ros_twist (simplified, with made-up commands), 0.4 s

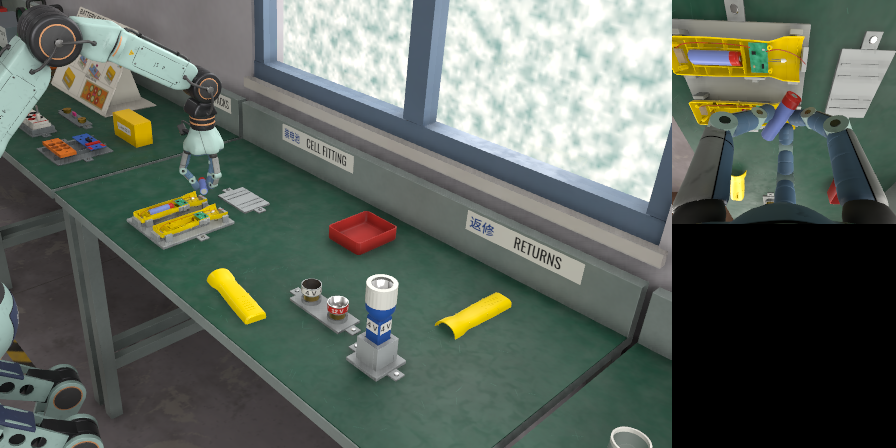R 516 59 92, -1 0 -100, 97 -26 -1, 14, tips 0 -20 147, 9 8 144, -9 8 144. Base. Camera 4 -1458 866, 44 75 -49, 87 -49 4

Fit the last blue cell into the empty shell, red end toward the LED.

twist: {linear: {x: -0.066, y: -0.045, z: 0.001}, angular: {x: -0.02, y: 0.00, z: -1.28}}
gripper: {position: 0.000}
thumb: {thumb_x: 0.000, thumb_y: 0.000, thumb_z: 0.000}
index: {index_x: 0.000, index_y: 0.000, index_z: 0.000}
middle: {middle_x: 0.000, middle_y: 0.000, middle_z: 0.000}
cmd_vel: {linear: {x: 0.000, y: 0.000}, angular: {z: 0.000}}
